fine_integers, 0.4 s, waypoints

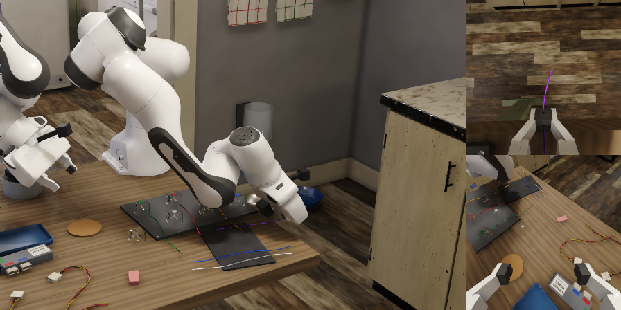R 345 -66 1072, 61 47 -64, 62 -79 1, 80. L 548 452 900, 7 50 -86, 99 -15 0, 0. Camera 1770 -832 1823, -68 61 -40, 65 76 4
34466,-6569,107211,-24811,-8578,-11604,8000,54800,45238,90004,-20831,-17802,-5592,47

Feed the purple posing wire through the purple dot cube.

34481,-6556,107208,-24810,-8578,-11606,8000,57225,51561,91746,-20878,-17877,-5642,218
